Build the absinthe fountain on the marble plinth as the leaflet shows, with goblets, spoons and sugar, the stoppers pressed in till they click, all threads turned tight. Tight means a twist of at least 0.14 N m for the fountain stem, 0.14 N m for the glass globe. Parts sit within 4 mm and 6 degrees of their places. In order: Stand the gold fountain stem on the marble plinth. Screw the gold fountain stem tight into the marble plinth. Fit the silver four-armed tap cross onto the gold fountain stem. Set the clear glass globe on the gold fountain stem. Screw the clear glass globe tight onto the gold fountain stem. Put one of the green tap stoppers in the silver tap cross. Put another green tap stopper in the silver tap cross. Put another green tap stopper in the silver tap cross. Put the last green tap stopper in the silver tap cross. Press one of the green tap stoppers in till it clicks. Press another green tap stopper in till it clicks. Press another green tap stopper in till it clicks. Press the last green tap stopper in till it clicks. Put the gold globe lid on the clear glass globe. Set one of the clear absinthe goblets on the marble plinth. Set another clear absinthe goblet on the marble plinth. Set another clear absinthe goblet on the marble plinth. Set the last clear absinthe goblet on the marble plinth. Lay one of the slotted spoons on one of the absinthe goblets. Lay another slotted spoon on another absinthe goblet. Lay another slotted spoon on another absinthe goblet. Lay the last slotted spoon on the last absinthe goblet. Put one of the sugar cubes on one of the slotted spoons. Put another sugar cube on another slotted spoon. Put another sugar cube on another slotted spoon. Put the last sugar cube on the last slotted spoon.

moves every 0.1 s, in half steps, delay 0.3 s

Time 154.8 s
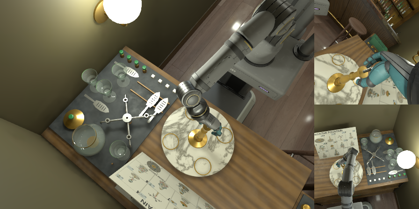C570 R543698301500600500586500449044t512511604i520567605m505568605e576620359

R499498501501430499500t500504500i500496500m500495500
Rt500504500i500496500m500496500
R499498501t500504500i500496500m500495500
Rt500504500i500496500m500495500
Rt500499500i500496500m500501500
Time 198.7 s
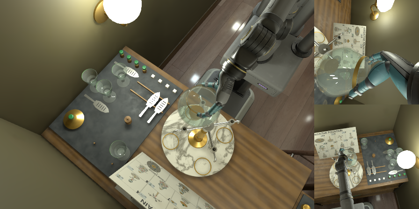C570 R530652309442581506490500401080t514485602i519584605m504583606e602604396

hold
hold
R516490503
R531482507500502500500
R540480509499504501500
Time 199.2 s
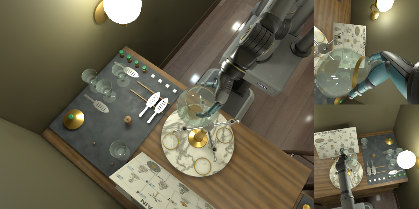C570 R530652309442581506490500401080t514485601i520584605m505584606e601604397

R539480508
R527486506499504501500
R517492502
hold
hold
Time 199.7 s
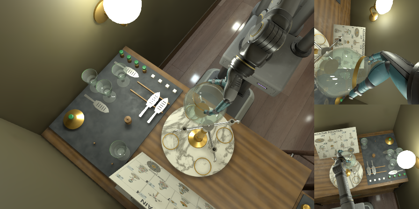C570 R535650310442581506488499401080t514485601i520584605m505583606e603605400

hold
Rt497517503i497469500
hold
hold
hold
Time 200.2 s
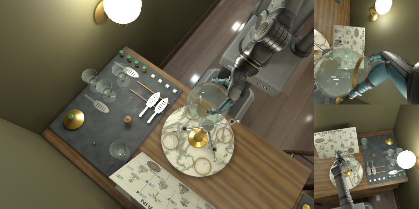C570 R537649310441581506487499401080t514485601i520584605m505584606e604605402

R500496500
R501496496
R505496491
R511498485
R516498477
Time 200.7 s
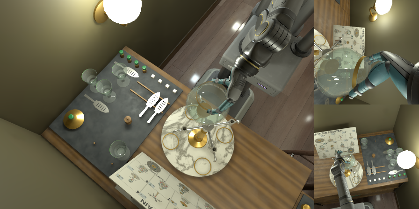C570 R537649310441581506487499401080t514485602i519584605m504584606e604605402

R520498469
R522498466
R524498465
R521498468
R519498474
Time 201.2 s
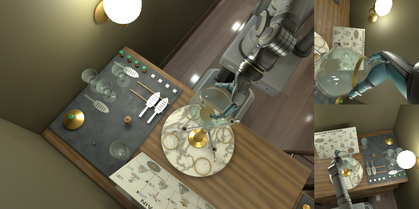C570 R539649307441581507487499401080t514485602i519584605m504584606e603605399

R512498481
R507498490
R503498494
R498500496
R497502497
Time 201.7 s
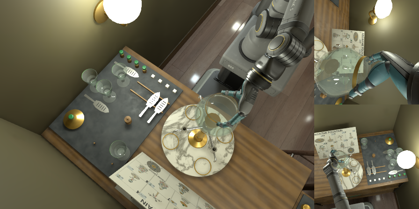C570 R544649300441581507487499401080t514485602i519584605m504584606e603604395

R496504499
R496504499
R496504499
R496504499
R497506500
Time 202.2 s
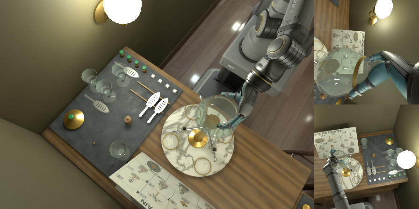C570 R543650300441581507487499401080t514485602i519584605m504584606e603604394

hold
hold
hold
R497494500
R497484503
R492480512
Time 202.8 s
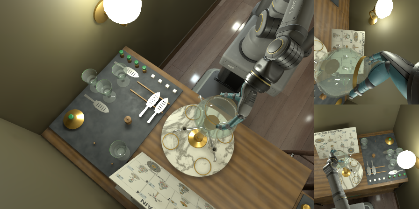C570 R543651300441581506487498401080t513485602i518584605m504584606e603604394

R487478523
R479482535
R474486544
R475490542
R478492536
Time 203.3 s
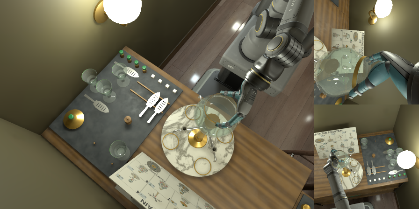C570 R543649300442581507487499401080t514485602i518584605m504584606e603604395

R486494525
R491494513
R496496507t495517503
hold
hold
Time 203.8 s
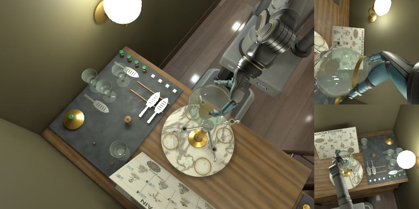C570 R538647308441581506487499401080t514485602i519584605m504584606e604605401

hold
hold
hold
hold
R500498497
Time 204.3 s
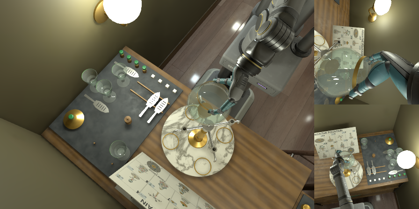C570 R538647309441581506487499401080t514485602i519584605m504584606e604605401

R503498494
R506500487
R513502480
R518504471
R522506466
R524506465
R523506469
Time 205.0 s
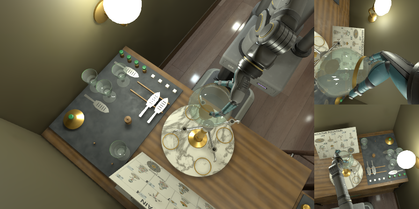C570 R539647307441581507487499401080t514485602i519584605m504584606e604605400

R516504477
R511502485
R502502491
R498502496
R496502499
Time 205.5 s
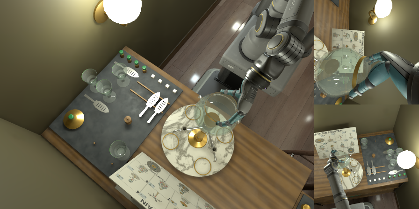C570 R543649301441581507487499401080t514485602i519584605m504584606e604604396

R496504499
R496504499
R496504499
R496504499
R497504500
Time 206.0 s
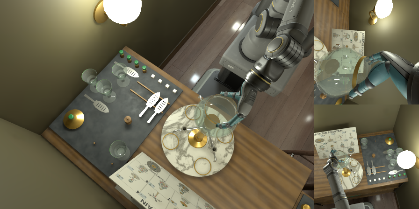C570 R543650300441581506487499401080t514485602i519584605m504584606e603604395

hold
hold
hold
R500498500
hold
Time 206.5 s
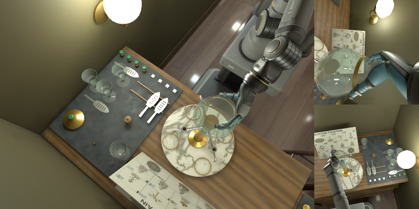C570 R543651300441581507487499401080t514485602i519584605m504584606e603604394

hold
R500502500t496512502i499474501m500490500
R499510501t500508502i499482502m500493500
Rt498503501i500494501m500498500
R499504501499502499500t500499500i499500500m500501500
Rt498499499i499501500
Rt499500499i499501500m500502500
R496502499500500500500t499499499i500501500m500502500
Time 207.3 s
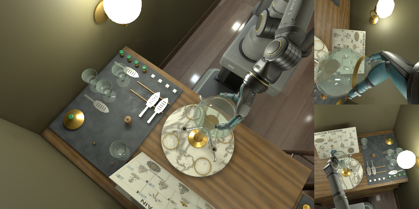C570 R543653300441581506487499401080t515483601i519585605m504584606e603604394

R497502500501498499500t499496497i500505498m500507497
R497500500500498492500t498494496i499512494m499510495
R496498502499500483500t499497498m499509495
R496498502499500472500t500502501i499505497m499506497
R496496502498500463500t502504502
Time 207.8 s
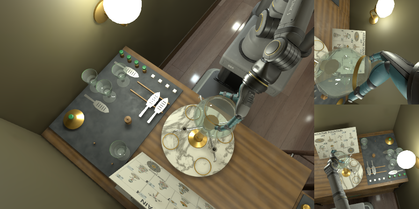C570 R543653300442581506487498401080t513479598i519590604m504590605e603604394

R496496502497500459500
R494494500494500456500t500502501
R494494500495498455500
R494494500493498454500t499500500
R494496500495498455500
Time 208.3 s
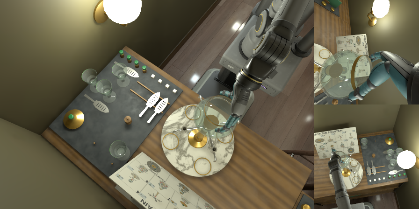C570 R543653301460592505486500401080t514481599i518597599m503597601e602604392

R496496502495500458500
R496496502495500463500
R496496502496494472500
R496498502499462483500
R499498501501424490500
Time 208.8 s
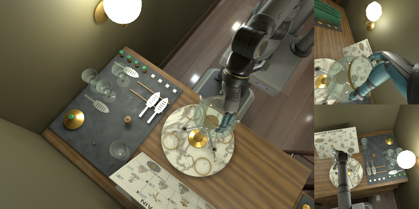C570 R543652301490599502487500401080t513481599i518597599m503597601e600605386

R497500500500394497500
R497500500499380499500t500503501i500497502m500498502
R497500500499374499500t500508504i500491505m500492504
R497500503499378499500t500511505i500487505m500488504
R499502504500410497500i500486504m500487503
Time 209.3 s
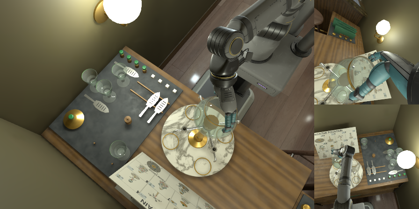C570 R543652301499600501527501404080t513481599i518597600m503597601e595607376

R499502504500446497500t499500500i500494501m500489501
Rt498503501i501502500m500500501
R499500504499490499500t497509502i501500500m501500500
R497500503500494500500t497514503i501495501m501498500
R499500501500502500500i500491502m501495500
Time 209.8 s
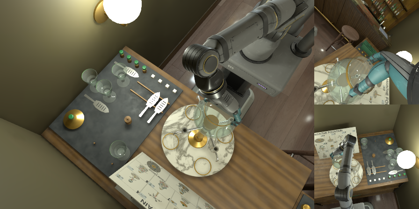C570 R543652301500600500579500439080t515486602i517588604m503586605e582617362

R500500500500540500500i500491503m501494501e532476518
R501500499500582500500m501493501
R501500499500614500500
R500500500499630499500t499510502
R499502499499636499500
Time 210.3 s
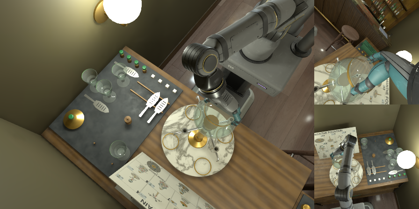C570 R543652301500600500575501433080t513490603i518590603m504588605e582617362

R499502499499638499500
R499502499499636501500
R498502496499632501500t501510502
R498502496499630501500
R497502494497630503500
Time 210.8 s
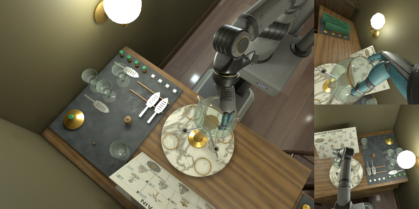C570 R543652301501600501494501400080t512489603i518590604m503588605e597606379

R497500494499632504500
R496500496499636504500
R496500496500638503500
R494500497500640503500
R494502497500640503500
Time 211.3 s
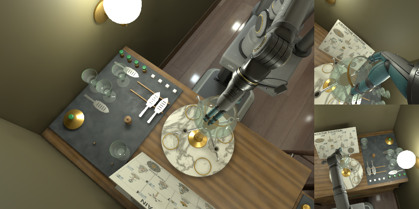C570 R543652301501600500418501443080t513490603i518591603m503588605e601605387

R494502497502640504500t502509503i498490503
R494502500501640501500
R496502499501636501500
R499502499501604501500t503513503i499493501m501496500
R500504497503562500500
